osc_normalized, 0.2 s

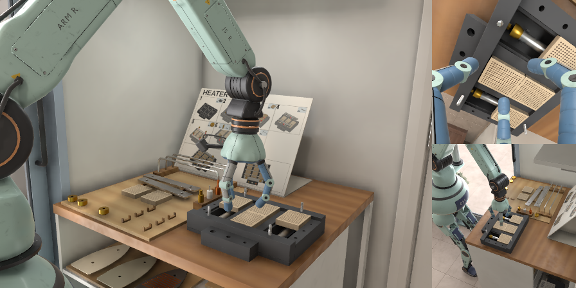R 439 -126 82, -8 -1 -100, 100 3 -8, 70, tips 0 -45 147, 37 21 147, -36 21 147. Base. Camera -246 -577 405, 77 59 -24, 61 -79 2

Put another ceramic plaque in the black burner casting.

[0.013, 0.259, 0.048, 0.005, -0.014, -0.013, 0.01, 0.000, 0.000, 0.000, 0.000, 0.000, 0.000, 0.000, 0.000, 0.000, 0.000, 0.000, 0.000]
